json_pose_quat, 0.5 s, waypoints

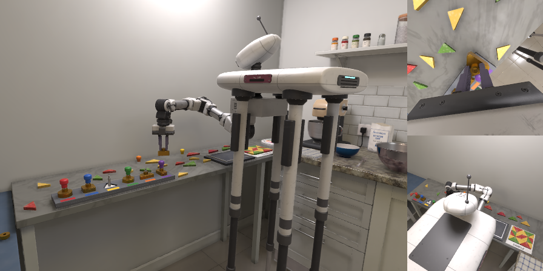R 478 342 1005, 0 0 -100, -65 -76 0, 20. Base. Camera -644 982 1320, 76 -62 -19, -63 -78 2
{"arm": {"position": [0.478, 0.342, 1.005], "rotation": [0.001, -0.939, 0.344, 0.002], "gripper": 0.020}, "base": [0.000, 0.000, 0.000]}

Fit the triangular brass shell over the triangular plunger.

{"arm": {"position": [0.447, 0.533, 1.009], "rotation": [0.003, -0.981, 0.195, 0.003], "gripper": 0.000}}
